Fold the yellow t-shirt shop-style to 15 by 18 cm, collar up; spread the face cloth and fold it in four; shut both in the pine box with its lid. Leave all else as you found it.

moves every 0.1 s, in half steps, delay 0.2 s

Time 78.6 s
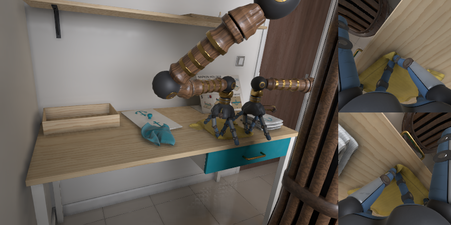C519 R627619539500600500409500458000t500494682i639500664m500512684r358500660e731539543 L578619518500600500409500459000t500508682i640500663m500490683r361500663e500541450

Ri495500503r508500505 Lt500466477i492500505r508500505
Ri492500505r508500505 Li492500505r508500505
Ri492500505r508500505 Li492500505r508500505
Ri492500505r508500505 Li492500505r508500505
Rr508500504 Li493500504r509500504
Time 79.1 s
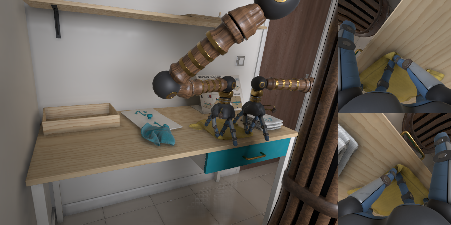C519 R627619539500600500409500458000t500495682i628500671m500512684r370500669e731539543 L578619518500600500409500459000t500508682i628500671m500489684r372500671e500541450

Ri497500502r508500504 Li496500502r508500504
Rr507500504
Ri499500500 Li498500501
Ri501500499r504500502
Ri500500499
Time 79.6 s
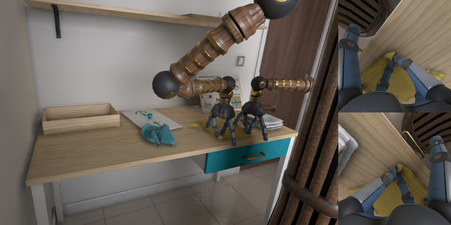C519 R627619539500600500409500458000t500495682i622500675m500512684r381500675e731539543 L578619518500600500409500459000t500508682i620500676m500489684r383500677e500541450

Ri498500501 Li499500500
Ri496500502
Ri495500502 Li499500500
Ri497500501 Li497500501
Ri498500501
R499498497i499500500 L501498498
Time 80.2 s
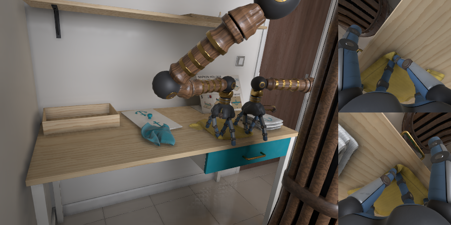C519 R627619539500600500409500458000t500495682i618500676m500512684r385500677e731539543 L578619518500600500409500459000t500508682i618500676m500489684r384500677e500541450

R501494496 L501494498
R502488494 L501488496
R505480493 L501480492
R506478491 L502476490
R506478490 L503478488498498499500
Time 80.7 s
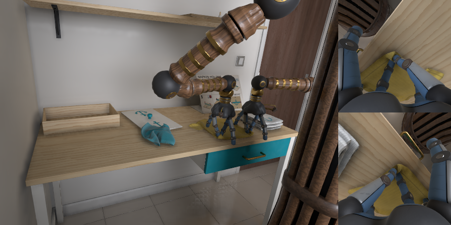C519 R628617538500600500409500458000t500495682i615500677m500512684r385500677e731539543 L578617518500600500409500459000t500508682i615500677m500489684r384500677e500541450

R509480488 L503482486
R510484485 L503484482
R511486483 L504486478
R512488481 L507488477
R510492480 L506492479
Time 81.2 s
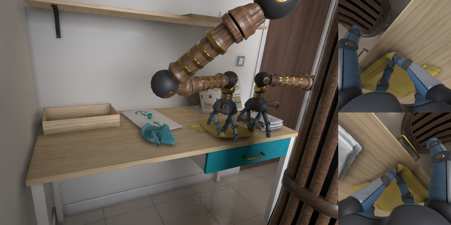C519 R630612536500600500409500458000t500495682i616500677m500512684r385500677e733538543 L579612514500600500409500458000t500508682i615500677m500489684r384500677e498540449

R508496486 L505494483
R505496493 L502498490
hold
hold
R501500498
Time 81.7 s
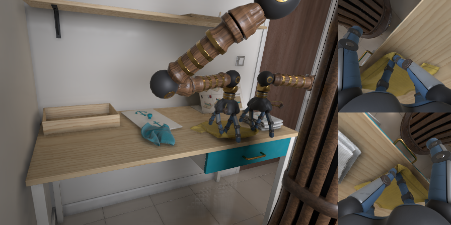C519 R632610533500600500409500458000t500495682i616500677m500512684r385500677e735537542 L580610510500600500409500458000t500508682i615500677m500490684r384500677e498540447

hold
hold
R503500493 L503500493
R506502490e504506491 L503502486
R509504482 L506504479
R513504473 L509504471
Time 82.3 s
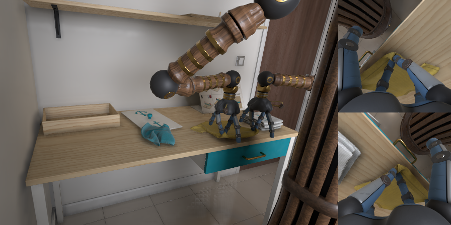C519 R632611532500600500409500458000t500495682i616500677m500513684r385500677e736537542 L581611509500600500409500458000t500508682i615500677m500490684r384500677e498540447

R516506470 L511506468
R516506470 L511506468
R514506469 L513506466500502500500
R514508471 L512508468
R515508472 L511508468
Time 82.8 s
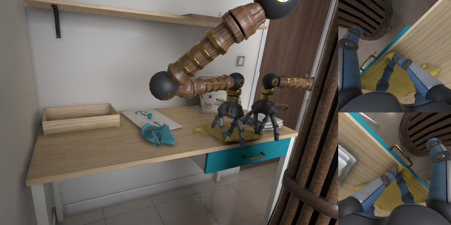C519 R636612525500600500409500458000t500495682i616500677m500513684r385500677e739537539 L584612502500600500409500458000t500508682i615500677m500490684r384500677e498541443

R515506472 L510506469
R511502478 L507504477
R507502488 L504502484
hold
R501500496498500499500 L501500498
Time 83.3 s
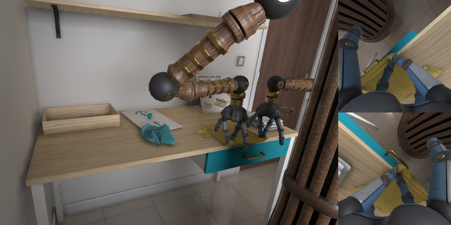C519 R640614518500600500409500458000t500495682i616500677m500513684r385500677e742537537 L586614495500600500409500459000t500508682i615500677m500490684r384500677e497541441

L501500498
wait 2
Rt500533478m500452463 Li501500500m500548464
Rt500518489i508500496m500465474r492500496 Lt500478485i508500496m500534476r492500496
Rt500500495i517500491m500493490r483500491 Lt500500493i517500491m500507490r481500489
Rt500482498i523500486m500513496r477500486 Lt500517497i522500486m500486496r478500486
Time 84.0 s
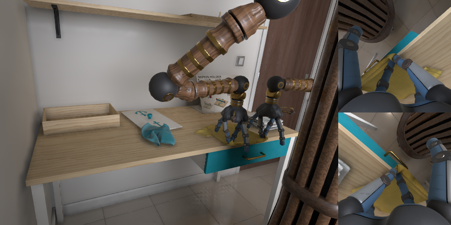C519 R640614518500600499409500458000t500494682i616500677m500512684r385500677e742537537 L586614494500600500409500459000t500508682i616500677m500489684r384500677e497541440

Rt500478499m500516497 Lt500520499i520500486m500478499r481500487
Rt500477501i513500490m500518499r486500490 Lt500519500i515500489m500479499r488500491
Rt500491499i509500493m500509500r491500493 Lt500507500i509500493m500490500r492500494
Rt500499499m500502501r494500495 Lt500501500m500499499r495500496
Rm500499501 Lt500498500m500502500
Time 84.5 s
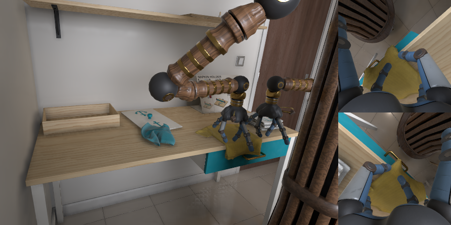C519 R640614518500600499409500458037t500471680i641500661m500527678r358500661e742537537 L586614494500600500409500459038t500529679i644500659m500471679r358500660e497541440

Rt500502500
Lt500499500
hold
hold
hold
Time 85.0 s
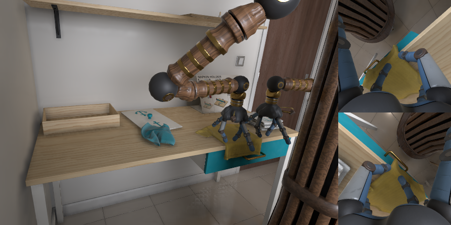C519 R640614518500600499409500458035t500473679i646500658m500528679r354500657e742537537 L586614494500600500409500459035t500527679i646500658m500472679r354500658e497541440

hold
hold
hold
hold
hold
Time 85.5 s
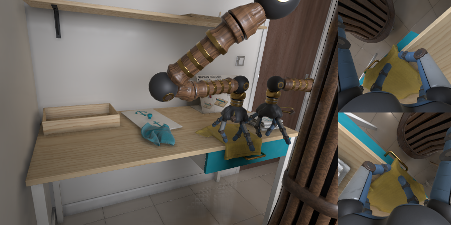C519 R640614518500600499409500458035t500473679i646500658m500528679r354500657e742537537 L586614494500600500409500459035t500527679i646500658m500472678r354500658e497541440

hold
hold
hold
hold
hold
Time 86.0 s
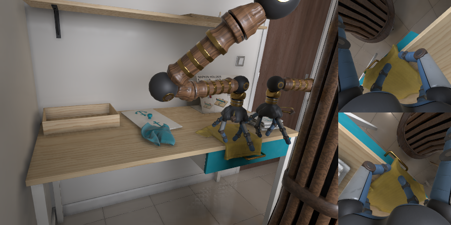C519 R640614518500600499409500458035t500473679i646500658m500528679r354500657e742537537 L586614494500600500409500459035t500527679i646500658m500472678r354500658e497541440

hold
hold
hold
R499494502 L500496500
R498488506 L497490503
R496480511 L494482509
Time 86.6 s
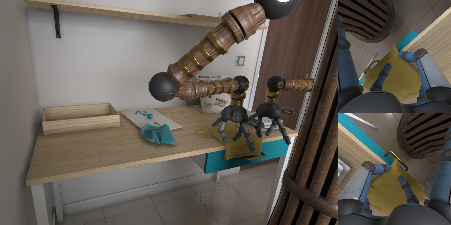C519 R640614518500600499409500458035t500473679i646500658m500528679r354500657e742537537 L586614494500600500409500459035t500527679i646500658m500472678r354500658e497541440

R492472516502500501500e494500504 L490474515
R489464522 L487466523e498496506
R486458529 L485462526
R484458537 L481462531502500501500
R482460540 L480464535
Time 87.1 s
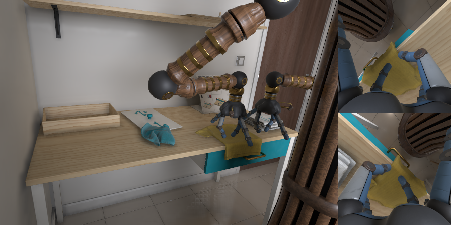C519 R638608522500600500409500458035t500473679i646500658m500528679r354500657e741536538 L584609498500600500409500459035t500527679i646500658m500472678r354500658e497540442

R481466542 L478468539
R481474544 L476472540
R480476546 L475474542
R482478547 L476476544
R481480548e480496518 L475476546
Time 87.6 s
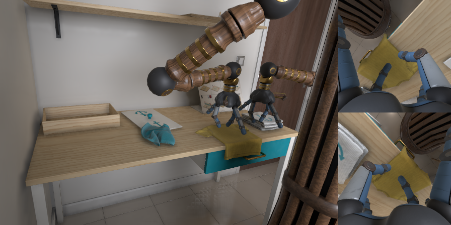C519 R633598534500600500409500458035t500473679i646500658m500528679r354500657e736534544 L578599509500600500409500459035t500527679i646500658m500472678r354500658e495537446

R480480550 L475478548
R481482553502502501500 L473480552
R480484557 L471482553
R481488555 L471486551
R484490552 L473488547
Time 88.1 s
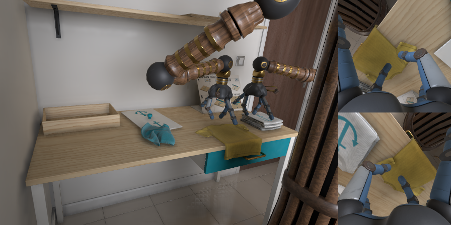C519 R627593548500600500409500459035t500473679i646500658m500528679r354500657e731532550 L571593522500600500409500459035t500527679i646500658m500472678r354500658e494533453

R485492544 L478490541
R488496536 L482494534
R493498523 L489496522
R496498511 L494498510
R499498504 L497498503
